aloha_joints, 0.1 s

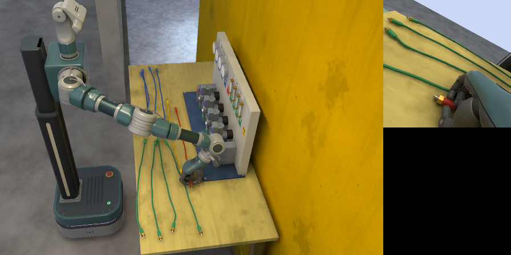R joints 84 35 -118 32 -81 106 -2, 544 -461 -3, 0 -23 -97, -100 -1 1, 2, tips 18 36 107, 18 63 108, 6 43 74, -10 40 66, -21 39 60. Torso joints 625. Base. Camera 335 -1467 1295, 14 72 -68, 99 -15 5
[1.468, 0.610, -2.052, 0.550, -1.411, 1.853, -0.034, 0.02, 0.018, 0.036, 0.107, 0.018, 0.063, 0.108, 0.006, 0.043, 0.074, -0.010, 0.040, 0.066, -0.021, 0.039, 0.060, 0.625, 0.000, 0.000, 0.000]

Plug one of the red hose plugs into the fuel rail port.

[1.466, 0.610, -2.051, 0.552, -1.410, 1.848, -0.031, 0.03, 0.018, 0.034, 0.106, 0.018, 0.062, 0.108, 0.006, 0.043, 0.074, -0.010, 0.040, 0.066, -0.021, 0.039, 0.059, 0.625, 0.000, 0.000, 0.000]
